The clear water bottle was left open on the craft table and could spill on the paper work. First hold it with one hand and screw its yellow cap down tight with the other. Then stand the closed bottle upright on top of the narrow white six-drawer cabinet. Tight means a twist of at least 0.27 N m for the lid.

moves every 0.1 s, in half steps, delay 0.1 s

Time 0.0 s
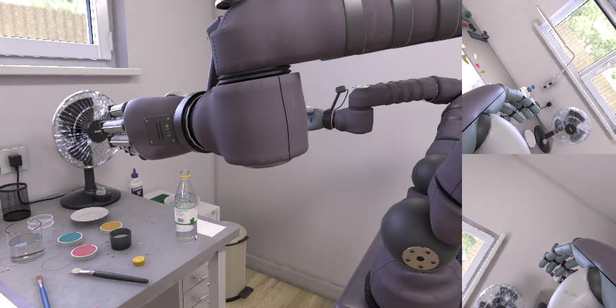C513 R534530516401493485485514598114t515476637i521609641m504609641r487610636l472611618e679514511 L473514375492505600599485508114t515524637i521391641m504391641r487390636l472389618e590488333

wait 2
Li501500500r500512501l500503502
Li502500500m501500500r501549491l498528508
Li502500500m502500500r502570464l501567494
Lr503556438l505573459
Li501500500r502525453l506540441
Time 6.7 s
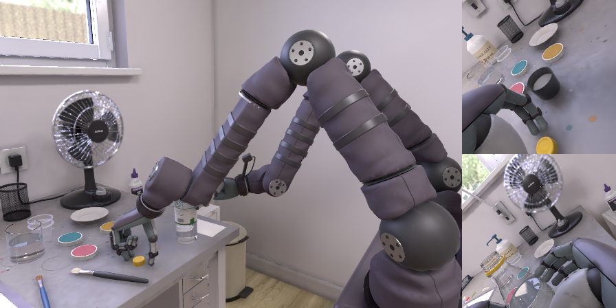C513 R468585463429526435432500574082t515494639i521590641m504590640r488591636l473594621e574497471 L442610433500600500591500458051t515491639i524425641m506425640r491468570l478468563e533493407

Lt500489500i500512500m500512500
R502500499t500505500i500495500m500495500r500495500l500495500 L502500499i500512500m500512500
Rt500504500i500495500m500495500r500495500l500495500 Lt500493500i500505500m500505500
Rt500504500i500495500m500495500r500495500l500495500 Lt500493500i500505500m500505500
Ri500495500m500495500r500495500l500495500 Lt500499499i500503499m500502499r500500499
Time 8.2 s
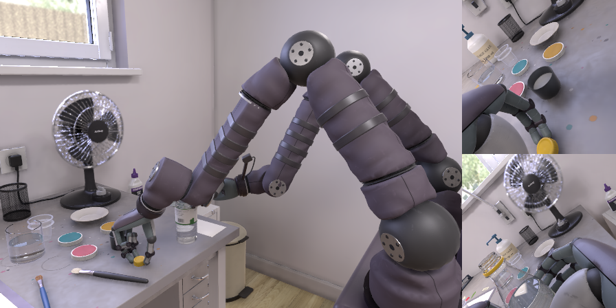C513 R468585463429526435432500574053t515508640i521575640m504577640r488575636l473575621e574498471 L442610433500600500591500459022t516478639i524441640m506440641r491466561l478466554e533494408

Rt501515498i499489498m500494499l500497500 L502490499r500499498l499499498
Rt501516498r500498500 L503478501
L503458501t500487497r500498499l500499500
L506438504500498500500
L509414509500488500500
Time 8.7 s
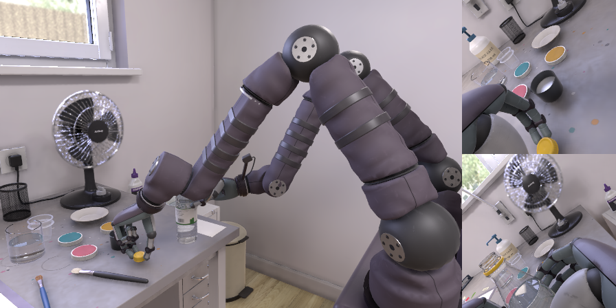C513 R468585463429526435432500574050t516510639i521574641m504575640r487574636l473572621e574498471 L442606433500600500591500459022t515478639i524441640m506440641r491464558l477465552e533492404

Ri500490498r500497500 L513394514500476500500e534462426
L519380522500466500500e543464437
L525374526500462500500
L526372527500460500500
L527372529497458499500
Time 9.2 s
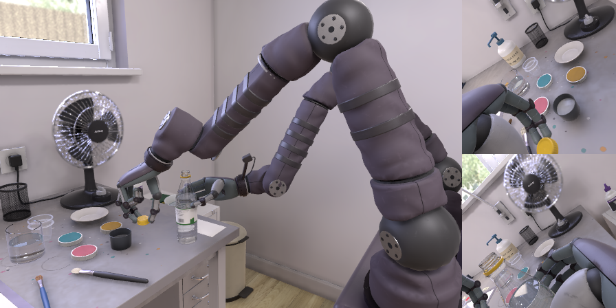C513 R468585463429526435432500574050t516510640i521573641m504575640r487573636l473572621e574498471 L445582437500600501598500479022t515478639i524441640m506440641r491463558l477465552e541484389

L531374534497458499500
L540380543497458499500
L552404559500458500500
L566434575500460500500
L570468582499462498500
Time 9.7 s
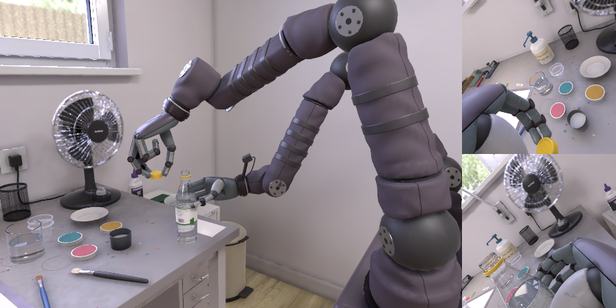C513 R468585463429526435432500574050t516510640i521573641m504575640r487573636l473572621e574498471 L453557446500600501599500511022t515478639i524441640m506440641r491463558l477465552e549480387

L567492577497468499500
L557508564497472499500
Rt499515498r501497499 L545514549500478500500
L532512536500486500500
L519510522500490500500
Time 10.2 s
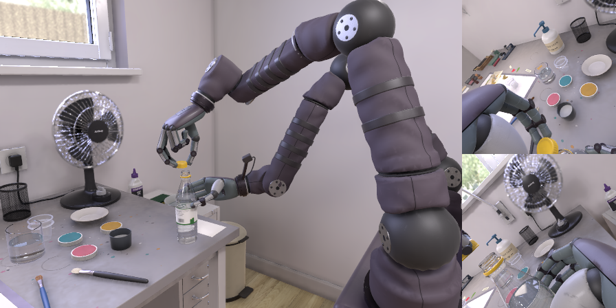C513 R468585463429526435432500574050t515510640i521573640m504575640r488573636l473572621e574498471 L465556461500600500594500533022t515478639i524441640m506440641r491463558l477465552e554482400

L510504511
hold
hold
Lt501486497m500509496
hold
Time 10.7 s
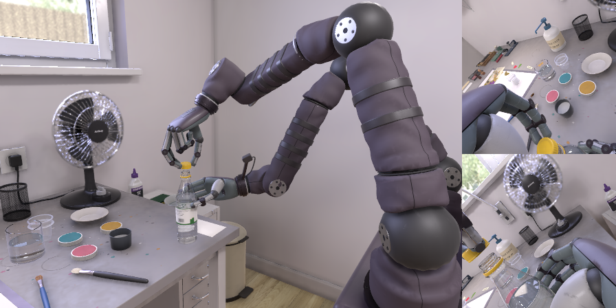C513 R468585464429526435432500574049t515510640i521573640m504575640r488573636l473572621e574498471 L467558463500600500593500536022t515478639i524441640m506440641r491463558l477465552e555483404

L502500499
L502504499
L502510499
L502514499
L502516499
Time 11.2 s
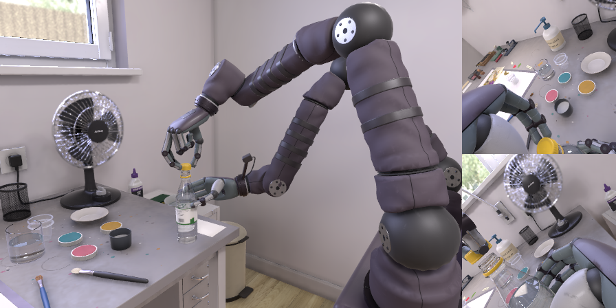C513 R468585464429526435432500574049t515510640i521573640m504575640r488573636l473572621e574498471 L467559463500600500593500536022t516478639i524441640m507441641r491463558l477465552e555483404

L502514499
L502512499
L504510498
L504510498500504500500t501483496m499509496
L504510498500522500500t502480495i499507498m499510496
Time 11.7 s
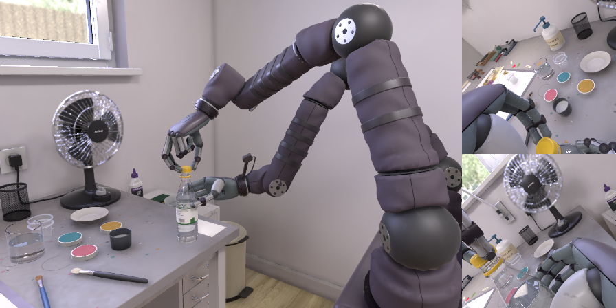C513 R468585464429526435432500574049t515510640i521573640m504575640r488573636l473572621e574498471 L467561463500600500593500536022t516479639i524442640m507441640r491463558l477465552e555483405

L504510498499546498500
L504506498499578498500t501479495i498508498m500509497
L504506498502600499500
L504500498502608499500
L505498497503606501500t500484496
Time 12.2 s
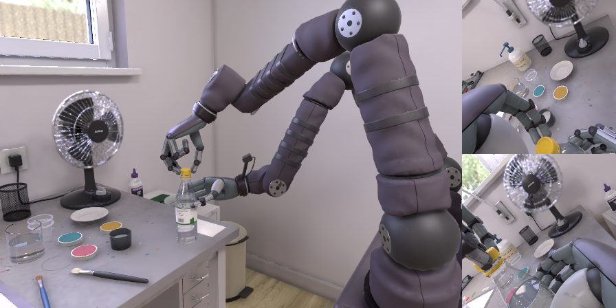C513 R468585463429526435432500574049t515510639i521573640m504575640r488573636l473572621e574498471 L467562463501600500599499488022t516478639i524441641m506441640r491463558l477465552e553480393

L504498500501598502500t500485497i499508497m500509496
L504498498503588501500t500486497i499507497
L502498499503582501500t499487498i499507498m500508497
L501500497500578500500i499506498
L502500499500578500500t500486497
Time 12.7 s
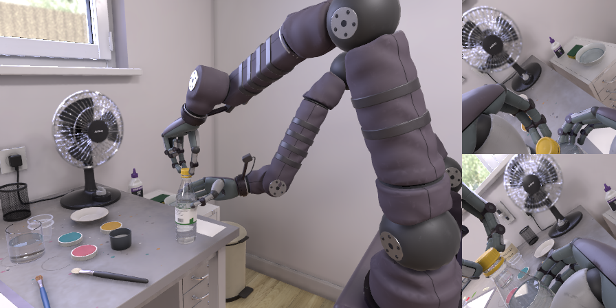C513 R468585463429526435432500574049t515510640i521573640m504575640r488573636l473572621e574498471 L467562463500600500568500427022t516478639i524441640m506441640r491463558l477465552e546481378

L504498500500580500500t500488497
L504498500502586499500t500489497i499505498m499507497
L504498498502596499500t500490498i499504499
L502498499502606499500t500488498i499505499
L502498499502614499500t501485497i498507498m500509496
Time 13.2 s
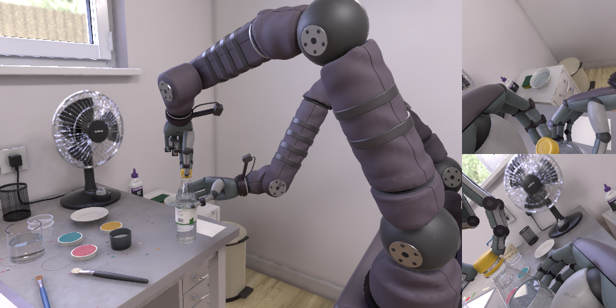C513 R468585463429526435432500574049t515510640i521573640m504575640r488573636l473572621e574498471 L467562463500600499510499400022t516478639i524441641m506441640r491463558l477465552e535485377

L502498499502618499500
Rt501515498i500491499m500495499 L504498498502620499500t500487497i499506498m500508497
L503498496499614498500t500488498
L503500496499598498500m500507497
L501500497499572498500t500489498i499505498
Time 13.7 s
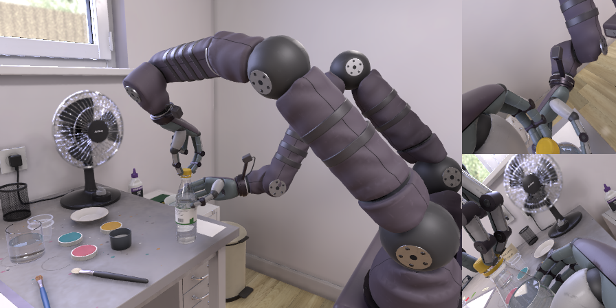C513 R468585463429526435432500574049t515510640i521573641m504575640r488573636l473572621e574498471 L467562463500600501430500429022t516479639i524441641m506441641r491463558l477465552e517498387

L502498499497542499500t500490498i499504498m500506497
L504498498498518501500t500491498
L504498500i499504499
Lt500489498
Lt500486497i499506498m500507497
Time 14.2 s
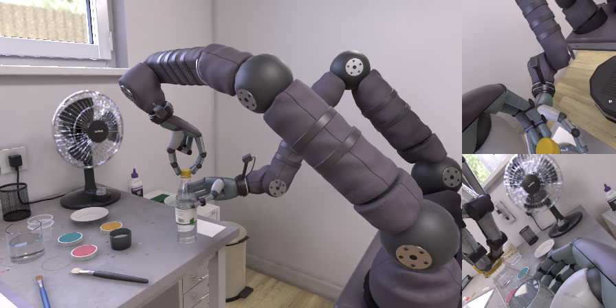C513 R468585463429526435432500574049t515510640i521573641m504575640r488573636l473572621e574498471 L467562462500600500414500449023t516479639i524441641m506441640r491463558l477465552e512505393

hold
Lt500487497
Lt500488498i499505499
L504498500
Lt500489498
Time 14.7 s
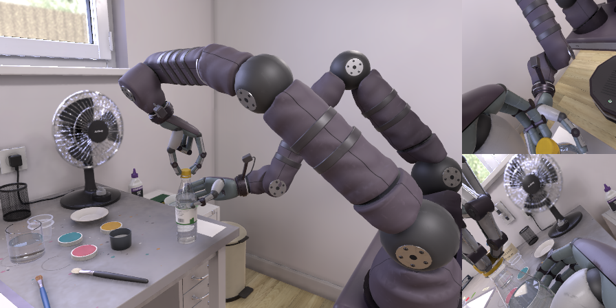C513 R468585463429526435432500574049t515510640i521573641m504575640r488573636l473572621e574498471 L467562462500600500414500449022t515479639i524442641m506441640r491463558l477465552e512505394

Lt500490498i499504498m500506497
L503498501t500491498m500505497
Lt500492499i499503499
Lm500504498
Lt500496500i500501500m500502500
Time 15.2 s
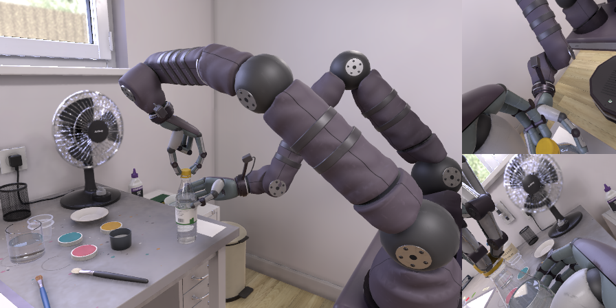C513 R468585463429526435432500574049t515510640i521573641m504575640r488573636l473572621e574498471 L467562462500600500414500449023t515479640i524442641m506441640r491463558l477465552e512505394

L503498501500502500500t500501500i500499500m500499500
Lt500503500i500497500m500497500
Lt500504500i500495500m500495500
Lt500511500i500487500m500488500r500502504l500502504
L504498498t500509500r500504508l500503506
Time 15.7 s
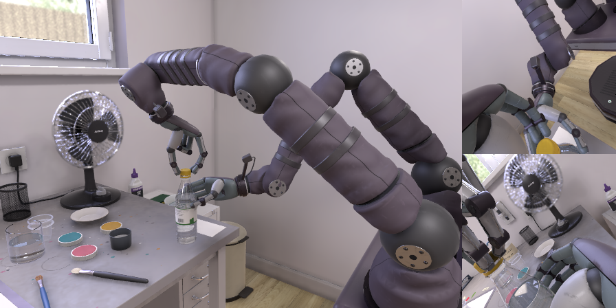C513 R468585463429526435432500574049t515510640i521573641m504575640r488573636l473572621e574498471 L467562463500600500414500449032t515483640i524437641m506436641r491463558l477465552e512505394

L504498498500488500500t500503500r500504508l500503507
L502498499500472500500r500501507l500501505
L503498501500442500500m501500500r500500504l500501504
L503498501500412500500r500500503
L503498501500390500500
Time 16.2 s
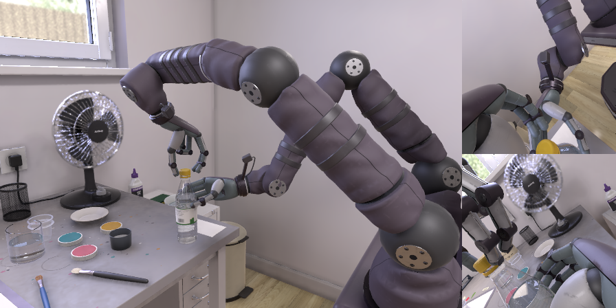C513 R468585463429526435432500574049t516510640i521573641m504575640r488573636l473572621e574498471 L468563463500600500427500431046t515489640i524427641m506428641r491467569l478468562e514502391

L503496501501382502500
L503496501501380502500
L503496501501382502500
L503498501503392501500
L501496502503404501500
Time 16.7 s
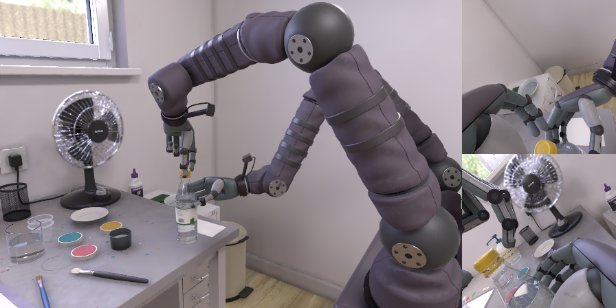C513 R468585463429526435432500574049t516510640i521573641m504575640r488573636l473572621e574498471 L468563463501600499507499400046t515489640i524427641m507428641r491468570l478469562e530488379

L501498502501414502500
Rt501515498i499491498r499498500 L501496502501420502500
L502496504500422504500
L502496504500422504500
L502496504499418503500e545486539
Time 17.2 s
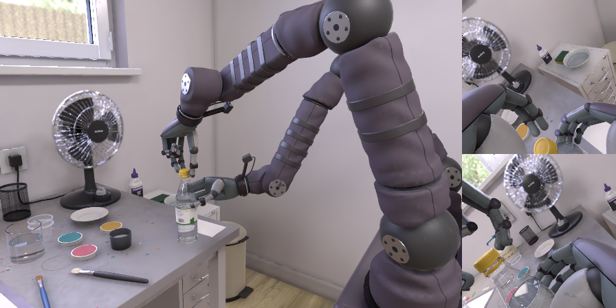C513 R468585463429526435432500574049t516510640i521573641m504575640r487573636l473572621e574498471 L467563463501600500566499425046t515489640i524427641m507428641r491468570l478469562e543482377

L501498502501414502500
L500496500499410503500
L500498500499410503500
L500496500497416504500
L500496500499442503500
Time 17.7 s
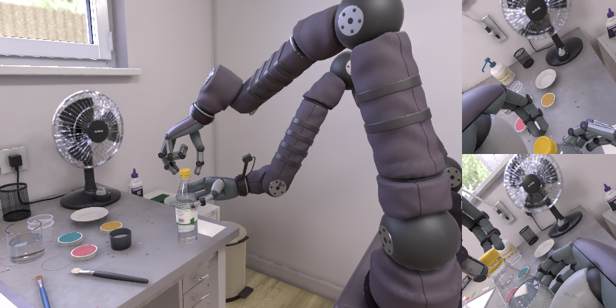C513 R468585463429526435432500574049t516510640i521573641m504574640r487572636l473572621e574498471 L467563463501600501598499481046t515489640i524427641m507428641r491468570l478469562e551480387

hold
L502498499
hold
hold
Rt499515498r501497499 Lt500495500i500506500m500505500
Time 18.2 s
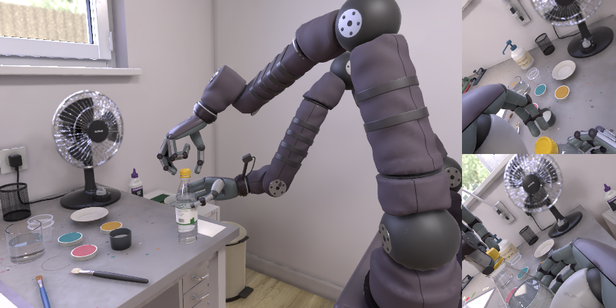C513 R468585463429526435432500574049t516510640i521573641m504574640r487572636l473572621e574498471 L467562463500600501600500500046t515489640i524427641m507428641r491468570l478469562e554480394

L500498500500502500500
L499498498i500506500m500505500
L499498498t500496500i500506500m500505500
Lt500496500i500506500m500505500
Lt500496500i500506500m500505500
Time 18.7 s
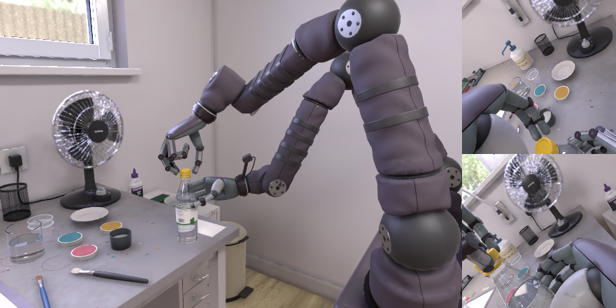C513 R468585463429526435432500574049t516510640i521573641m504574640r488572636l473572621e574498471 L466562463500600500600500499031t515482640i524436641m507435641r491468570l478469562e553480394

Lt500495500i500506500m500505500
Lt499495500i500506500m500505500
Lt500499499i500501499m500501499
Lt501484496i498507497m499507497r500500499l500499499
Lt503469490i497514494m499514493r500500496l500499497
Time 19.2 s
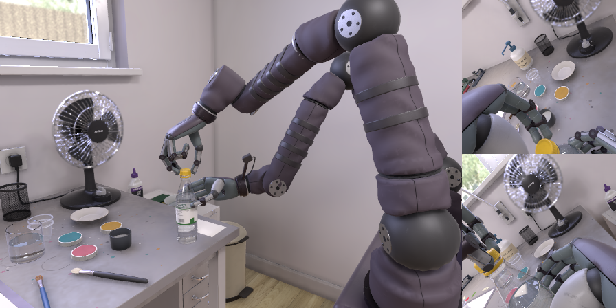C513 R468585463429526435432500574049t515510640i521573641m504574640r488572636l473572621e574498471 L466562463500600500600500499024t515480640i524442641m507439641r491468570l478469562e553480394

L502498499500504500500t504460485i496519491m499519490
L502498499500518500500m499519490r500500496l500499497
L502496499500536500500t503462486i496520491m499521490r500499496l500499497
L502496499500564500500l500499497
L504498498500584500500r500499497l500499497
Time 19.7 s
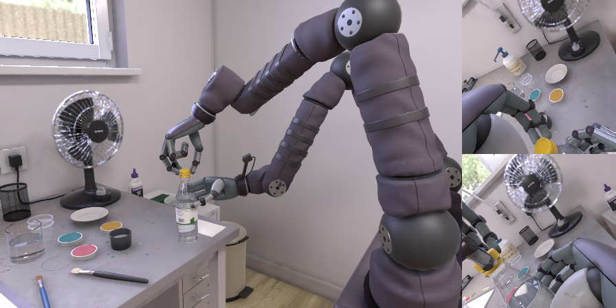C513 R468585463429526435432500574049t516510640i521573641m504574640r488572636l473572621e574498471 L466563463500600500599500485019t516476639i524444640m504440640r491467563l477467557e553480392

L504496498501590502500i496519492m501519491r500499497l500499497
L502496499501586502500
L502496499501582502500t502462485r500499497l500499497
L502498499502578499500
Rt498515498r500498500 L502498499502578499500
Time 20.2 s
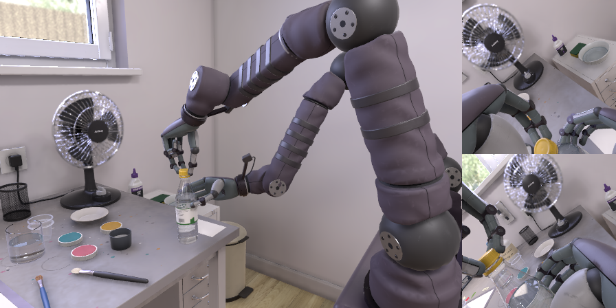C513 R468585463429526435432500574049t516510640i521573641m504574640r488572636l473572621e574498471 L467563463500600499570500428020t516477639i524444640m505440640r491465559l477465553e546481379

L502498499502580499500r500498499
L504498500502584499500
L504498500502590499500
L504498500501598497500
L503498501501598497500
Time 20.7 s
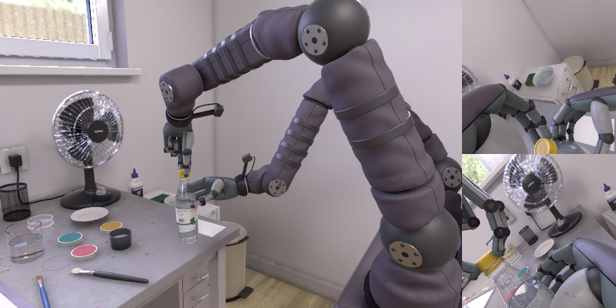C513 R468585463429526435432501574049t516510640i521573641m504574640r488572636l473572621e574498471 L467563463499600500514500401020t516477639i524444640m505440640r491463557l477465552e535485377

L503498501501588497500
L503498501501578497500
L503498501499572498500
L500498500499566498500
L500498500499554498500t500462485
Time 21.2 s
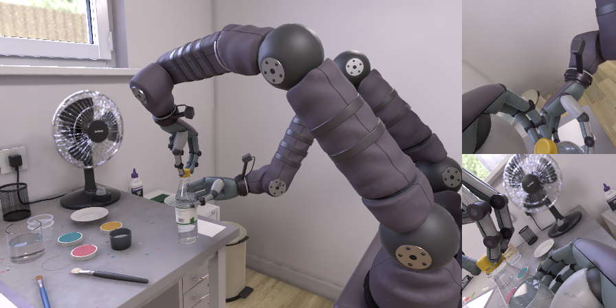C513 R468585463429526435432501574049t516510640i521574641m504574640r488572636l473572621e574497471 L467563463500600500452500412020t517477639i524443640m505440640r491463557l477465552e521494383

L502498499499540498500
hold
Rt496514498m501495498
R503498501501498502500 L503496501t496463485
L503496501500502500500
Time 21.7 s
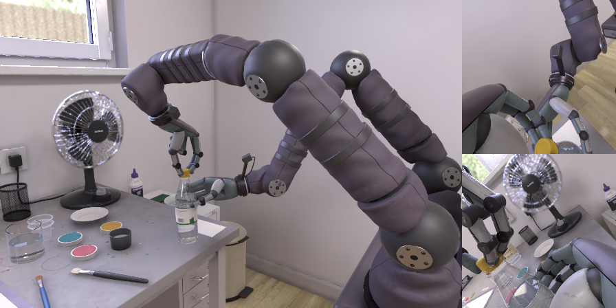C513 R468585463429526435433501574049t517510640i521574641m504574640r488572636l473572621e574497471 L466563463500600500435501424019t520476639i523443640m505441640r491463557l477465552e516500387

Lt495463486
hold
L503496501498512501500
Rt495515498 L503496501498532501500t494463485
L501496502500540500500
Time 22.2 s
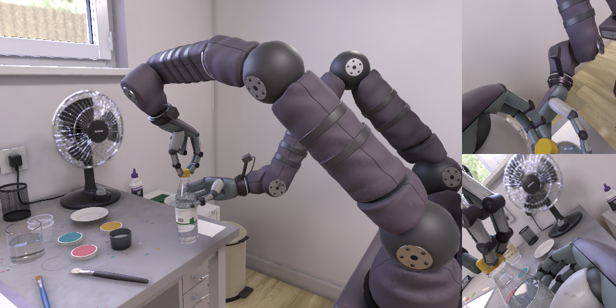C513 R468585464429526435432500574049t517510640i521573641m504574640r488572636l473572621e574498471 L467563463501600500432500427019t519476639i523443640m505442640r491463557l477465552e515500388

L501496502500530500500t492463486
L502496499
hold
Lt489463485
hold
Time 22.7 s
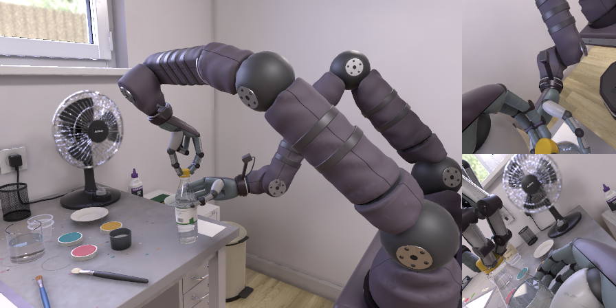C513 R468585464429526435433500574049t517510640i520573641m504574639r488571636l473572621e574498471 L466563463501600500421501438018t521476639i523443641m505442640r491463557l477465552e513504392

Rt494515498 Lt495479494i499511495m501510495
Lt499498500i500501500m500501500
Lt500502500i500498500m500498500
Lt498503500i499497500m499496500
Lt495508500i500492500m500490500r500501502l500501502
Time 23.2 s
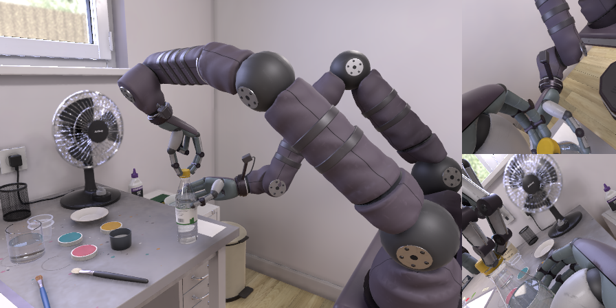C513 R468585463429526435432500574049t515509640i521573641m504574639r487572636l473572621e574498471 L466563463501600500421501439023t524479639i523440641m505441640r491463557l477465552e513504392

Lt492521499i500479499m501479500r500503507l500502505
Lt493529499i500473500m501471500r500504508l500502505
Lt496529499i500470499m501471500r500503508l500501506
Lt499517500i501481500r500501505l500501505
Lt500506501i501491500m501492500r500500503l500501504
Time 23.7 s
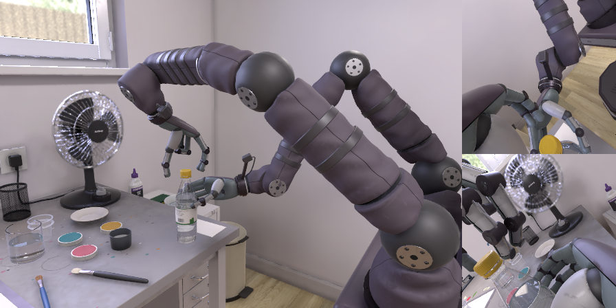C513 R468585463429526434432500573049t513509640i521573641m505574640r488573636l473572621e574498471 L466563463501600500421500439093t515513639i523405641m505405641r491468567l478467559e513504392

Lr500500502
Rt499515498i500492499 Lt500499500l500500501
L503496501
L503488501
L502474499
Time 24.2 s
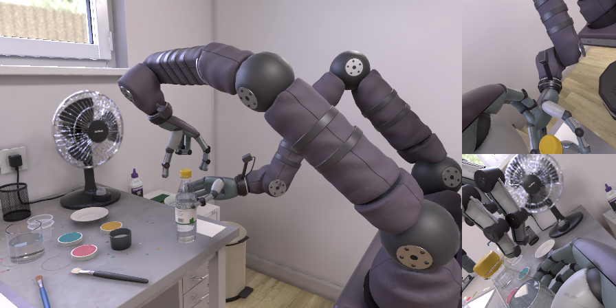C513 R468585464429526434432500573049t513510640i521573641m505574640r488573636l473572621e574498471 L466562463501600500421500439100t515515640i524400641m506401641r491468570l478468562e512504392

L501458497503496501500
Rt500515498 L497446488508490498500
L491442476513480494500
R502494499 L481450460518472491500
R502482499 L475462448522468490500
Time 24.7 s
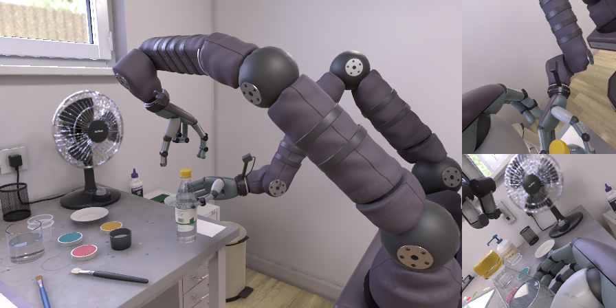C513 R468585464429526434432500573049t514510640i521573641m505574640r488573636l473572621e574498471 L465553461502600505426505433100t515515639i524400641m506401641r491468570l478468562e514502389

R501462506 L471476439522466490500
R496436520500502500500t502515498m500496499 L468484433522466490500
R490424545500506500500 L468490433522466490500
R483430577501512502500 L468492433522466490500
R477448601501516502500e515494522 L468494433521466488500
